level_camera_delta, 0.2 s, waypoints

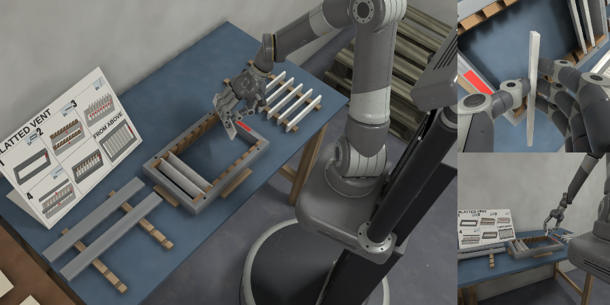R 76 1265 1043, -42 87 -27, -85 -48 -21, 3, tips 0 -15 175, 30 11 178, 0 11 178, -30 11 177. Camera 1392, 5 81 58, 100 -6 0

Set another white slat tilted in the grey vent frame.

R481501453497476511497t500527485i500486493m500484493r500486493
